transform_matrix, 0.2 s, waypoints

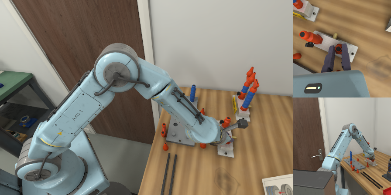R 657 -302 73, 69 -27 -68, -34 -94 2, 18. Camera 263 -406 633, 35 64 -69, 81 -57 -12
matrix: 0.642 -0.345 0.685 0.657 -0.218 -0.939 -0.268 -0.302 0.735 0.022 -0.677 0.073; gripper: 0.018

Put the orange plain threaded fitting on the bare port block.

matrix: 0.633 -0.342 0.694 0.658 -0.219 -0.939 -0.264 -0.302 0.743 0.015 -0.670 0.077; gripper: 0.000
